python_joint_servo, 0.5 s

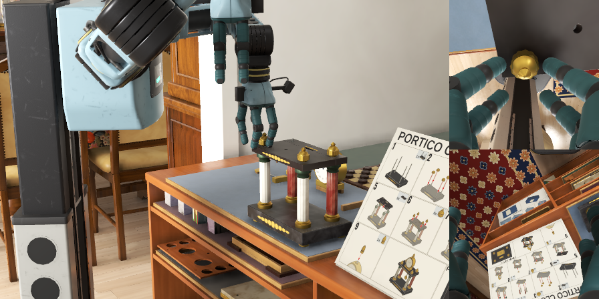R joints 130 72 -86 135 130 -109 -19, 268 -231 424, 0 0 -100, 0 100 0, 112, tips 19 -66 131, 19 66 131, -19 66 131, -19 -66 131. L joints 94 57 -100 138 -93 84 15, 318 156 209, 0 0 -100, 40 -92 0, 33, tips 18 25 131, 19 -24 131, -19 -24 131, -19 24 131. Torso joints 746. Base. Camera 276 -1463 603, -2 97 -25, 100 1 -2
right.servo_j([2.274, 1.264, -1.502, 2.364, 2.277, -1.907, -0.338])
right.gripper.move(0.112)
right.move_thumb(0.019, -0.066, 0.131)
right.move_index(0.019, 0.066, 0.131)
right.move_middle(-0.019, 0.066, 0.131)
right.move_ring(-0.019, -0.066, 0.131)
left.servo_j([1.647, 0.997, -1.746, 2.414, -1.624, 1.465, 0.257])
left.gripper.move(0.033)
left.move_thumb(0.018, 0.025, 0.131)
left.move_index(0.019, -0.024, 0.131)
left.move_middle(-0.019, -0.024, 0.131)
left.move_ring(-0.019, 0.024, 0.131)
torso.move(0.746)
base.move(0.000, 0.000, 0.000)

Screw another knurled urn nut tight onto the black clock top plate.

right.servo_j([2.266, 1.270, -1.503, 2.374, 2.269, -1.901, -0.339])
left.servo_j([1.606, 0.931, -1.713, 2.337, -1.636, 1.474, 1.433])
left.move_index(0.019, -0.025, 0.131)
left.move_middle(-0.019, -0.023, 0.131)
left.move_ring(-0.019, 0.023, 0.131)
torso.move(0.750)
